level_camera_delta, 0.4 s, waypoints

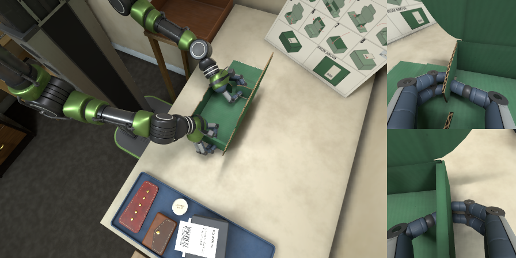R 19 693 204, 52 80 -30, -49 0 -87, 5, tips 0 -16 128, 12 7 131, -12 7 130. L 142 682 416, 82 53 -22, -32 11 -94, 0, tips 0 4 125, 12 -8 132, -12 -9 130. Base. Camera 706, -8 93 37, 100 9 0

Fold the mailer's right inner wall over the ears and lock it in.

R499521503494500492509t500496499i500506500m500504500 L501500499499501496501t500488492i500515490m500514492
